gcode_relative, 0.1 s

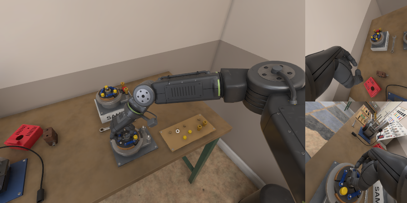R 420 95 101, 0 0 -100, -28 96 0, 5, tips 14 26 91, 15 49 92, 5 37 55, -8 35 48, -18 34 44. L 419 433 366, 0 0 -100, -95 30 0, 4, tips 15 -27 91, 15 -51 91, 6 -36 63, -8 -34 55, -18 -33 50. Base. Camera 136 0 544, 73 -2 -68, -3 -100 0

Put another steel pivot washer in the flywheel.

T1 G91 G1 X-0.6 Y1.3 Z-5.7 A0.1 B0.1 C0.3 S0.0
T2 G91 G1 X0.0 Y0.0 Z0.0 A0.0 B0.0 C0.0 S3.7
